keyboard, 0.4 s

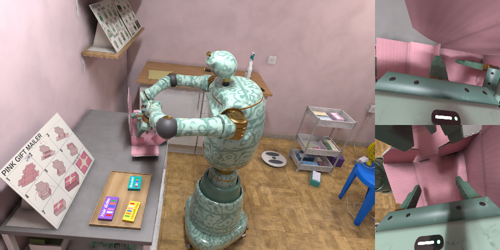R -161 825 1264, 6 93 -37, -99 -1 -17, 86. L -194 795 1175, -40 91 12, -10 -18 98, 0. Base. Camera 877, 5 51 86, 100 -10 0

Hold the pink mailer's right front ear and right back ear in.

R> d8 r36 w51 i8 j1 z24
